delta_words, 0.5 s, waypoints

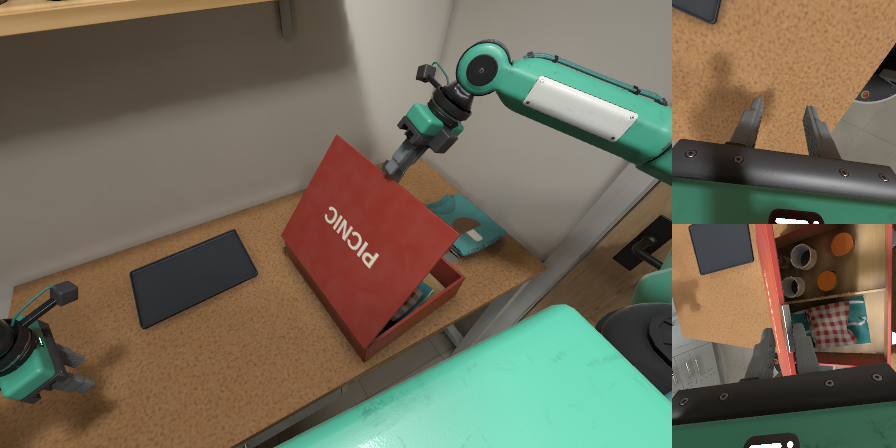R 117 374 480, -49 87 -1, 74 42 52, 20. L -422 548 162, 9 99 8, 70 -1 -72, 44. Base. Head -24 48. Camera 737, 0 75 67, 100 0 0

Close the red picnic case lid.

R right 66 down 81 away 46 tipnear 3 cw 1 tipleft 8 open 4 L left 1 tipaway 0 B500500500 E500501
